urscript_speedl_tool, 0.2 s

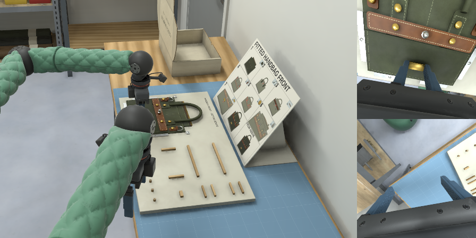R -68 854 877, 0 100 0, 18 0 98, 110. L -95 1064 1522, 0 100 -1, 19 -1 -98, 35. Base. Camera 1101, 2 58 81, 100 -4 0

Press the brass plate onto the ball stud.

speedl(in_tool([0.000, -0.002, 0.000, 0.00, 0.00, 0.00]), a=5) # right
rq_move(0) # right
speedl(in_tool([-0.005, 0.002, 0.022, 0.00, 0.00, 0.00]), a=5) # left
rq_move(196) # left
set_base([0.000, 0.000, 0.00])
